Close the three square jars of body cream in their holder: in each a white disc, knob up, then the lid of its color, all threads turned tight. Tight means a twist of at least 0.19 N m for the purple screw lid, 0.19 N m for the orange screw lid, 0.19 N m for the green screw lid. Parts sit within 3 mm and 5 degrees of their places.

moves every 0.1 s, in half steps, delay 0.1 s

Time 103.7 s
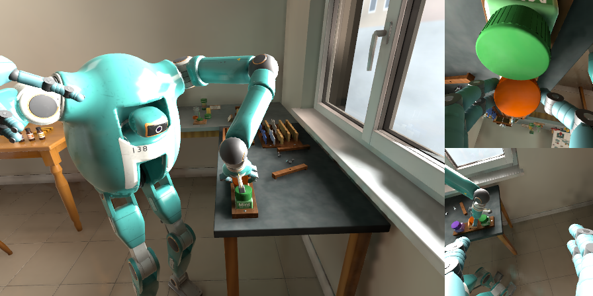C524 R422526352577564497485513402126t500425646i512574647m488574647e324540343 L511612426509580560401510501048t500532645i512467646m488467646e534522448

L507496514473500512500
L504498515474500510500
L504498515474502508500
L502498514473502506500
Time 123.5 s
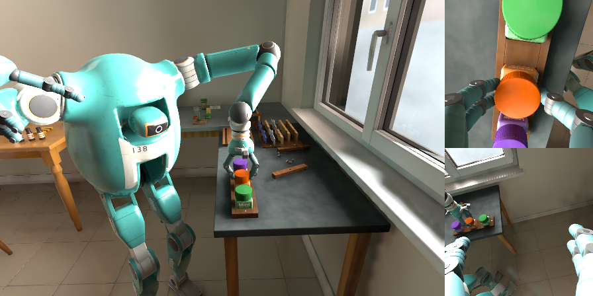C524 R422526352577564497485513402126t500425646i512574647m488574647e324540343 L513614435500600500401500514046t500532645i512469647m488468646e544515490

L499502502500592500500
L500502500500572500500
L502502501500540500500
L500500500500514500500
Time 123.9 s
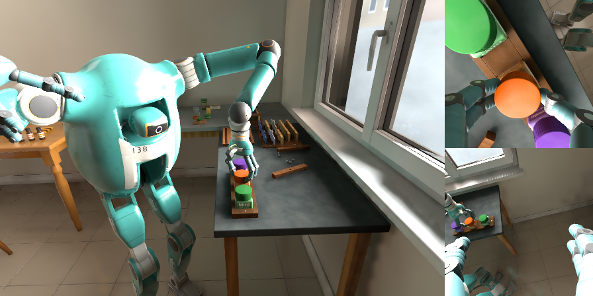C524 R422526352577564497485513402126t500425646i512574647m488574647e325540343 L512614436500600500427500569046t500532645i512469647m488468646e543514490

hold
hold
Lt500487497i500511498m500512498
L500502500500498500500t500499500i500500501m500501500
Lt500501500i500499500m500499500
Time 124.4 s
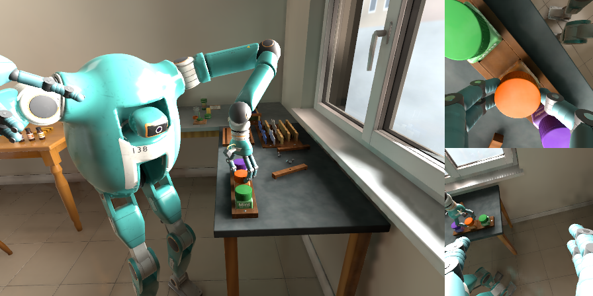C524 R422526352577564497485513402126t500425646i512574647m488574647e325540343 L512614436500600500429500570047t500533645i512469647m488467647e543514490

L502500501500494500500t500502500i500497500m500497500
L502500501500470500500t500503500i500496500m500496500
L502498501500442500500t500505500i500494500m500495500e499500502
L502498501500418500500t500505500m500497500
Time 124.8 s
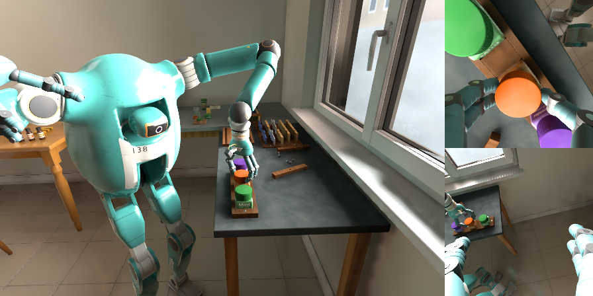C524 R422526352577564497485513402126t500425646i512574647m488574647e325540343 L513614436500600500419500558055t500536645i512465647m488464647e543514490

L500498500500404500500t500503500i500497500
L500500500499398502500e500508504
L501500498499398502500
L501500498500398500500
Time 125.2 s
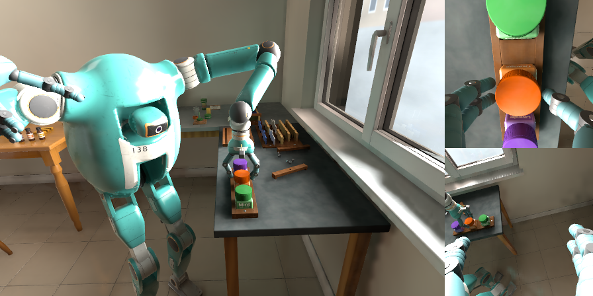C524 R422526352576564497485513402126t500425646i512574647m488574647e325540343 L513614436500600500400500490061t500540645i512461647m488462647e544516491

L501500498500398500500
L501500498500398500500e500504500
L502500501500398500500
L500500500500398500500
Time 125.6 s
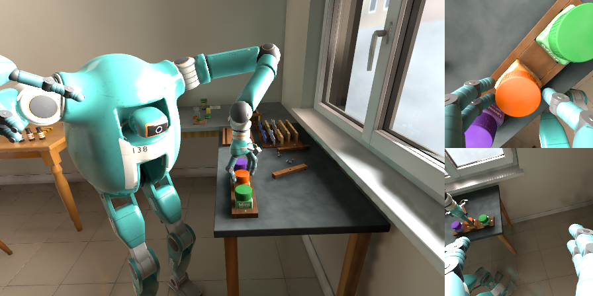C524 R422526352577564497485513402126t500425646i512574647m488574647e325540343 L513614435500600500442500418061t500540645i512461647m488462647e544517492

L500502500500396500500
L502500501500396500500e499506502
L502500501500398500500
L503500499500398500500
